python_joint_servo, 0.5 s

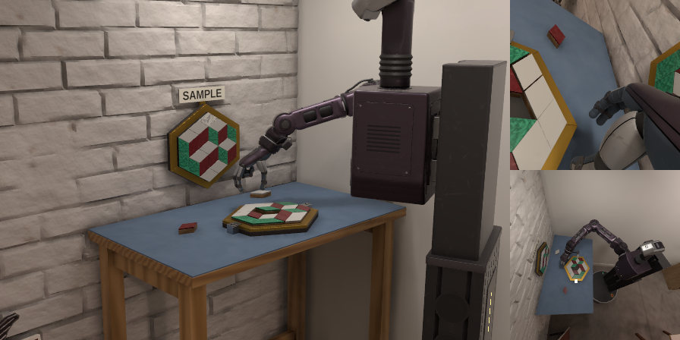R joints 97 67 -113 98 96 -37 -9, 516 -265 72, 0 0 -100, 80 60 0, 48, tips 13 9 104, 20 70 105, 5 70 106, -8 34 55, -18 33 50. Torso joints 648. Base. Camera -275 1256 494, 45 -87 -21, -89 -46 0
arm.servo_j([1.697, 1.164, -1.975, 1.717, 1.673, -0.640, -0.156])
arm.gripper.move(0.048)
arm.move_thumb(0.013, 0.009, 0.104)
arm.move_index(0.020, 0.070, 0.105)
arm.move_middle(0.005, 0.070, 0.106)
arm.move_ring(-0.008, 0.034, 0.055)
arm.move_little(-0.018, 0.033, 0.050)
torso.move(0.648)
base.move(0.000, 0.000, 0.000)

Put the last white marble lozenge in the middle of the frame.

arm.servo_j([1.703, 1.179, -1.995, 1.711, 1.556, -0.622, 0.034])
